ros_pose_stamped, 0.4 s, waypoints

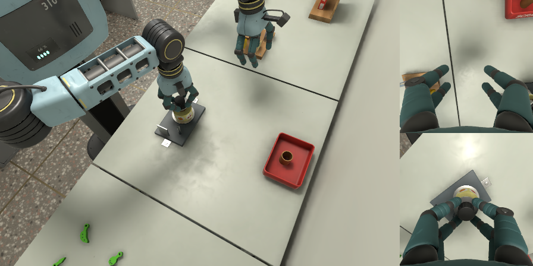R 396 139 86, 0 1 -100, 34 94 1, 17, tips 21 -16 130, 19 17 132, -19 14 130, -19 -15 131. L 475 375 142, 22 4 -97, 16 -99 0, 61, tips 18 38 130, 19 -38 131, -19 -38 131, -19 38 131. Base. Camera 740 -75 658, -36 28 -89, 72 69 -8
right_pose: {position: {x: 0.3958, y: 0.1392, z: 0.0857}, orientation: {x: 0.170, y: 0.985, z: 0.003, w: 0.001}}
right_gripper: {position: 0.0170}
right_thumb: {thumb_x: 0.0208, thumb_y: -0.0157, thumb_z: 0.1303}
right_index: {index_x: 0.0186, index_y: 0.0174, index_z: 0.1315}
right_middle: {middle_x: -0.0186, middle_y: 0.0141, middle_z: 0.1304}
right_ring: {ring_x: -0.0186, ring_y: -0.0152, ring_z: 0.1306}
left_pose: {position: {x: 0.4751, y: 0.3746, z: 0.1416}, orientation: {x: -0.990, y: -0.081, z: -0.112, w: 0.011}}
left_gripper: {position: 0.0606}
left_thumb: {thumb_x: 0.0183, thumb_y: 0.0384, thumb_z: 0.1303}
left_index: {index_x: 0.0186, index_y: -0.0384, index_z: 0.1308}
left_middle: {middle_x: -0.0186, middle_y: -0.0381, middle_z: 0.1306}
left_ring: {ring_x: -0.0186, ring_y: 0.0383, ring_z: 0.1309}
base: {forward: 0.0000, left: 0.0000, turn_left: 0.000}

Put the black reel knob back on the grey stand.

right_pose: {position: {x: 0.3958, y: 0.1381, z: 0.0774}, orientation: {x: 0.170, y: 0.985, z: 0.003, w: 0.001}}
right_gripper: {position: 0.0019}
right_thumb: {thumb_x: 0.0188, thumb_y: -0.0027, thumb_z: 0.1253}
right_index: {index_x: 0.0186, index_y: -0.0056, index_z: 0.1215}
right_middle: {middle_x: -0.0186, middle_y: -0.0059, middle_z: 0.1213}
right_ring: {ring_x: -0.0186, ring_y: 0.0048, ring_z: 0.1216}
left_pose: {position: {x: 0.4752, y: 0.3746, z: 0.1415}, orientation: {x: -0.990, y: -0.081, z: -0.112, w: 0.011}}
left_gripper: {position: 0.0607}
left_thumb: {thumb_x: 0.0188, thumb_y: 0.0389, thumb_z: 0.1303}
left_index: {index_x: 0.0186, index_y: -0.0381, index_z: 0.1308}
left_middle: {middle_x: -0.0186, middle_y: -0.0385, middle_z: 0.1307}
left_ring: {ring_x: -0.0186, ring_y: 0.0381, ring_z: 0.1309}
base: {forward: -0.0002, left: 0.0001, turn_left: 0.000}
